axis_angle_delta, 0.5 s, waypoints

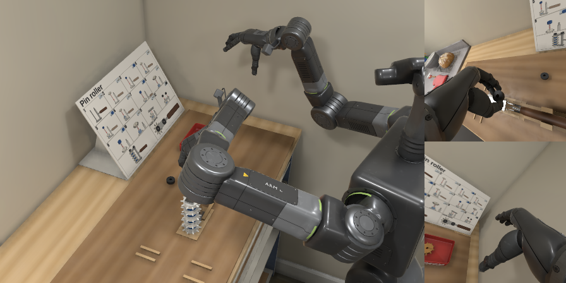R 597 -183 331, 38 0 -92, 92 0 38, 96, tips 15 -12 123, 21 106 124, 4 106 125, -13 107 122, -28 104 102. L 490 165 192, 1 0 -100, -59 -81 0, 19, tips 15 -29 124, 24 -63 126, 7 -62 125, -10 -42 56, -22 -42 51. Base. Camera -148 914 1100, 47 -61 -64, -78 -62 1

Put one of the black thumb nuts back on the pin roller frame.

right position: 0.0 0.0 0.0; rotation: -0.96 -0.16 -0.25 0.1; thumb: 0.0 0.0 0.0; index: 0.0 0.0 0.0; ring: 0.0 0.0 0.0
left position: -1.9 1.0 -1.9; rotation: 0.00 0.52 0.85 1.5; gripper: 0.4; thumb: 0.2 -1.8 -0.6; index: -0.2 1.0 -0.3; middle: -0.1 0.7 -0.3; ring: -0.1 0.1 0.1; little: 0.1 0.1 0.1
base: 0.0 0.0 0.0
